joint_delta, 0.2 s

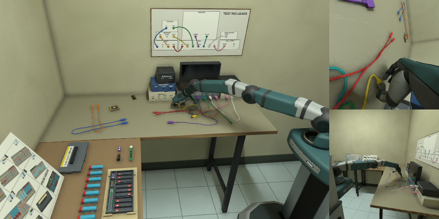R joints 48 83 24 33 -56, 590 -626 835, -20 -53 -83, 98 -11 -17, 5, tips 17 33 106, 18 62 108, 6 43 75. Torso joints 606. Base. Camera 862 762 1633, -11 -85 -51, -99 11 2

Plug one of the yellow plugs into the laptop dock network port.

R502477546477502501t501500500i500500500m500500500 B500500500
